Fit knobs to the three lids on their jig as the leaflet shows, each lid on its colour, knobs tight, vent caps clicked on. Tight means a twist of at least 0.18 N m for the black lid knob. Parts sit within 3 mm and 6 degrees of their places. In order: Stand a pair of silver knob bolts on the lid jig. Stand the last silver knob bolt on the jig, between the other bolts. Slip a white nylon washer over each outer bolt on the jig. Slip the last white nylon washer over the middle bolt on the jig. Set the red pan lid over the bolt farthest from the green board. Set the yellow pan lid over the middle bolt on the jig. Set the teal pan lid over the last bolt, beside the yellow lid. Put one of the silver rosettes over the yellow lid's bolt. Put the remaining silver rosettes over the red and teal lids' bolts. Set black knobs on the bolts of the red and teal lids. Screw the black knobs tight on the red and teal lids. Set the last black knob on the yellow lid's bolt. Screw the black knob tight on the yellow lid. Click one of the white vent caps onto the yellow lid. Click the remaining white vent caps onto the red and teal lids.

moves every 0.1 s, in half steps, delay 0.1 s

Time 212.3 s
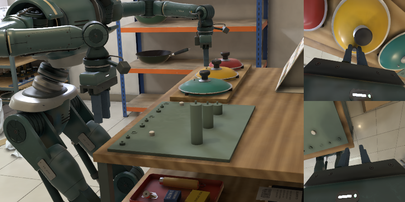C516 R459591525500600500461500408030e385537515 L547600715500600500489500401015e488539761

L500512500
L500514500
L500514500
L500512500
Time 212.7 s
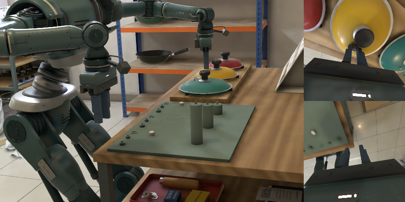C516 R459591525500600500461500408030e385537515 L547602715500600500489500401015e488540761

L500514500
L500516500
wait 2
L500512500
L500508500500500500511
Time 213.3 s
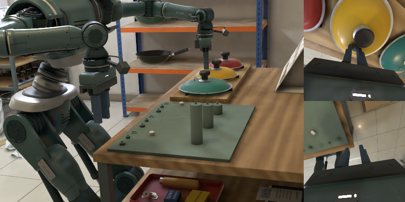C516 R459591525500600500461500408030e385537515 L547603715500600500489500401015e488540761

hold
hold
L501504502
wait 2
L501500502
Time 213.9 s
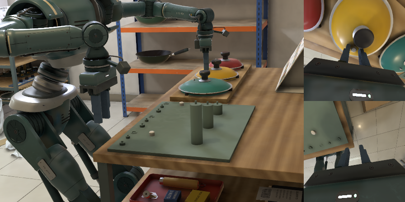C516 R459591525500600500461500408030e385537515 L547603714501600500489500401026e488540761

R503496503 L500490500
R506494507 L499476496
R512496513 L493456483
R520502519 L488444466500502500500
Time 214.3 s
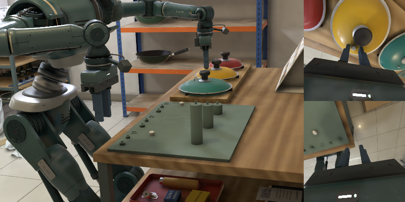C516 R461590527500600500461500408030e387537514 L546598713500600500489500401026e488539761

R527506527500498500500 L479444435501506502500
R533510532 L469452409501508502504e538488474
R535514533 L463466392500508500500e547488463
R535516533500498500500 L459480385500508500500e553496453
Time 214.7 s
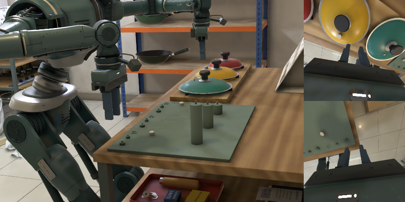C516 R467592533500600499462499407030e395540513 L540588695501600500484500401026e495537755

R536516535 L455492380501510502500e560500442
R536516535 L459496379498510501500e561498432
R536516535502498499500 L459498379498510501500
R536516535 L457500379500510500500
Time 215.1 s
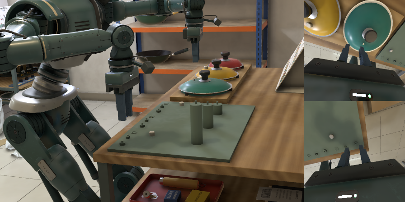C516 R475595540500600500464500407030e405543513 L531586669500600500477500403030e508537740

R536518535500498500500 L457504379500510500500
R535520533 L458508381498508501500
R535520533 L459518383498508501500
R533520532499498498500 L462530386500510500500
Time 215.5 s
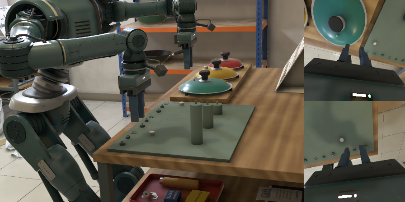C516 R483599548499600500464499407030e416547514 L522588643500600500471500404030e519538718

R530520531 L467550403500508500500
R529522527 L474564422498506501500e509526424
R523520522 L483568451498504501500
R515518516500498500500 L492562473
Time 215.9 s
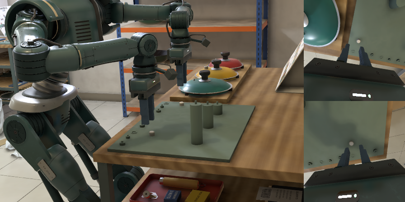C516 R489604553500600499465499406030e424549516 L516601626500600501466500406030e521543701

R507514508 L497546490
R503508503 L499526498
R502504501 L500512500
hold
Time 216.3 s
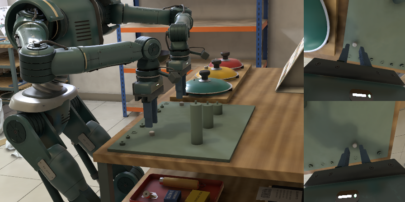C516 R490606555500600500466499406030e425550517 L515607625500600500466500406030e521547699

hold
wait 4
R499506498 L499506498
R499512498 L501512498
R498520499 L501520498
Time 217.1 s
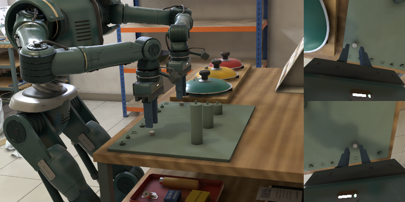C516 R490607555500600500466500406030e425551517 L516608625500600500466500406030e521548699

R498524499 L499524498
R498526499 L499522498
R499520498 L502518499
R500512500 L500512500
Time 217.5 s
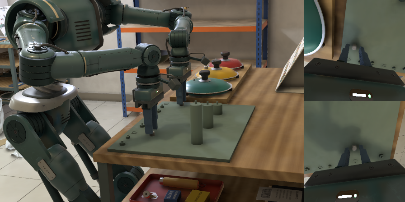C516 R489611554500600500466500406030e424553517 L516613624500600500466500406030e520550699

hold
hold
R500500500500500500470 L500500500500500500470
hold
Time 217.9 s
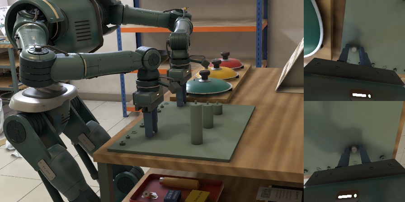C516 R489612554500600500466500406029e424553517 L516614624500600500466500406030e520550699

hold
hold
hold
hold
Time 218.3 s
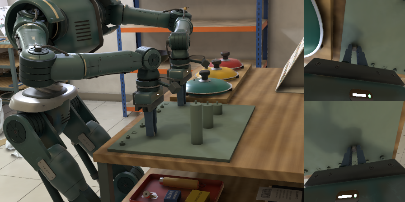C516 R489612554500600500466500406015e424553517 L516614625500600500466500406015e520550699

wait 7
R500498500 L500492500
R500494500 L500484500
R500488500 L500470500
R500482500 L500460500
R500480500 L500454500
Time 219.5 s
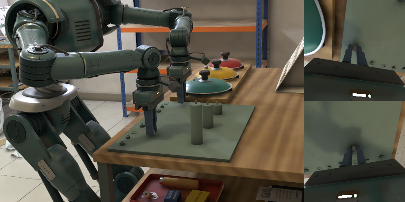C516 R489611554500600500466500406015e424552517 L516609624500600500466500406015e521547699

R500480500 L500454500
R500484500 L500462500
R500488500 L498474501
L500486500
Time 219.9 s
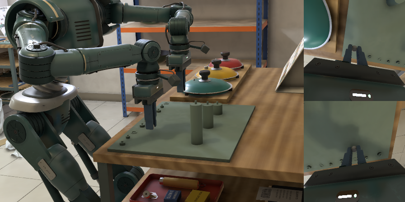C516 R489607554500600500466500406015e424551517 L516601624500600500466500406015e521544699

hold
hold
hold
B500502500
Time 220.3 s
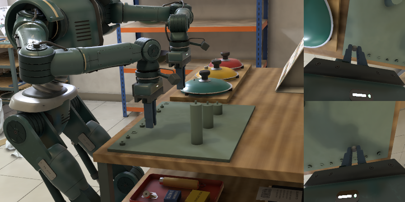C516 R489606554500600500466499406015e424551517 L516599624500600500466500406015e521543699

B500508500
B499517500
B499525500
R501498502 B498529500
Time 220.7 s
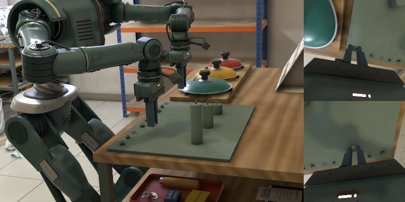C516 R491606560500600500466500406015e426551523 L518599630500600500466500406015e523543705

B499529500
B499526500
B499520500
B499512500
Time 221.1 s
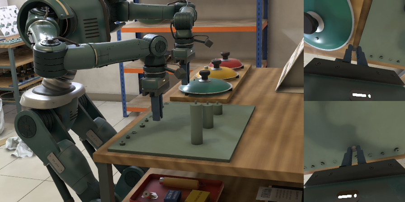C516 R495606571500600499466499406015e430551533 L521599641500600500466500406015e527543716

hold
R499502498502500499500
hold
R500500500
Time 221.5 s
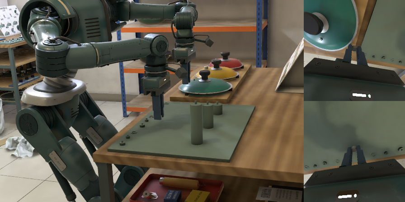C516 R495606572500600500466500406015e430551534 L521599642500600500466500406015e527543717

hold
hold
R502494508 L501488502
R505488517 L502474508
R512484532 L509462524500496500500
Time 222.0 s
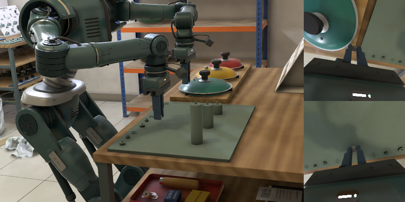C516 R495606573500600500466500406015e431551534 L521598642500600500466500406015e527542717

R518482545 L515456543500494500500
R523480564 L525458570500492500500
R530480579 L535466594500488500500
R532480586 L541478609500486500500
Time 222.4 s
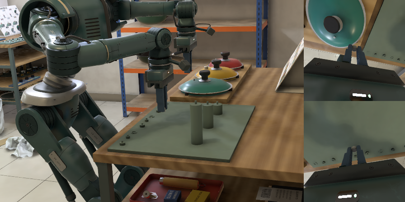C516 R500602584500600500466500406015e442551539 L526589654500600500471500404015e525538732

R533482588 L543488615501486502500
R533482588 L541494615502486501500
R533482590 L541498615502484499500
R533484590 L541500615502484499500
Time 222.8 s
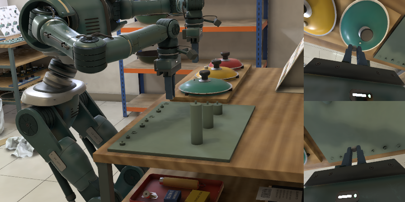C516 R507597603500600500466500406015e458551549 L535586678500600500481500402015e517538754

R533484588 L543500616500486500500
R533484590 L543500616500486500500
R533484590 L543500616500484500500
R535484588501500498500 L543500615502484499500
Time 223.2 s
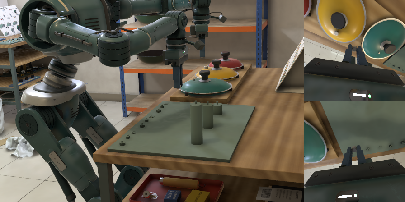C516 R514594622499600500466499406015e472550564 L544586703500600499492499400015e505538769

R535482588 L543500616502486499500
R533484590 L543500615500486500500
R533484590 L543500616500484500500
R533484588 L543502615502486499500
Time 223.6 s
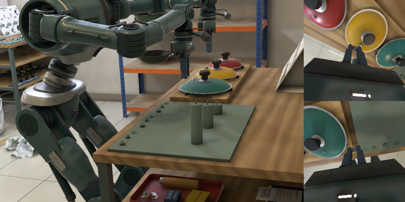C516 R521591641500600500466500406015e482547581 L553586728499600499504499400015e496538777

R533488588 L543504615502486499500
R532498584 L539512607499486498500
R528512573 L535522594499488498500
R520526552 L525536563502492499500e501498502
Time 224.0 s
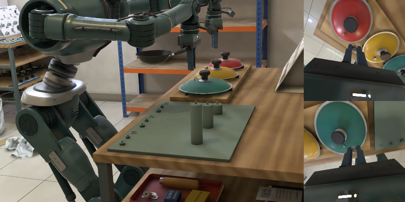C516 R528589660500600500466500406015e486544600 L562588752500600499514499401015e492538780

R514534531 L514544533502496499500
R506530513 L506538513
R501520504 L501526504
R500508500 L500512500
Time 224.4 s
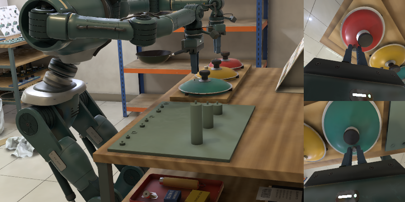C516 R531595666500600500466500406015e486546605 L564596759500600500517500401015e492538779

hold
hold
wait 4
R496506501 L497506497
R492512502 L492512494
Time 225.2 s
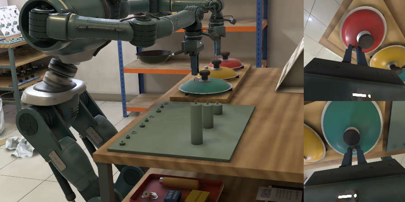C516 R530596666500600501466501406015e486546605 L564597759500600500517500401015e492538780

R492514500 L490514495500498500500
R494514500 L493514498
R496512501 L498512499
R498510501 L500512500
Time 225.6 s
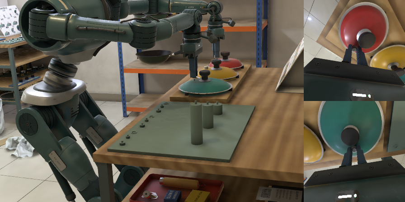C516 R529599666500600501466501406015e486548604 L563600758500600500517500402015e491538780

R500512500 L500514500
R500514500 L500514500
R500514500498500501500 L500514500
R500514500 L500514500
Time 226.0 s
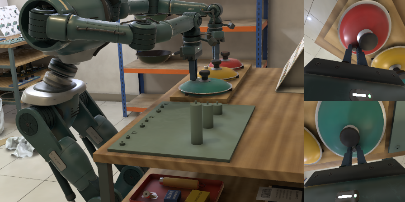C516 R529601666500600501466501406015e486549605 L563602758500600500518500402015e491539780

R500516500 L500516500
R500518500 L502516499
hold
hold
